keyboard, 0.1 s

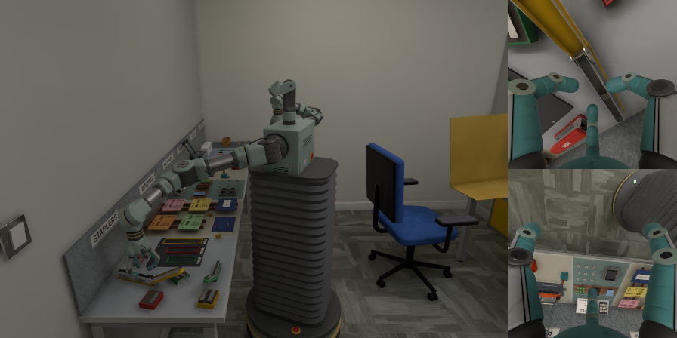R 139 486 2003, 0 100 0, -42 0 -91, 142, tips 0 -82 147, 71 41 147, -71 41 147. L -453 757 1034, 0 100 0, -33 0 -94, 41, tips 0 29 133, 25 -14 133, -25 -14 132. Base. Camera 799, -1 33 94, 100 3 0

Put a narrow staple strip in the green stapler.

L> f7
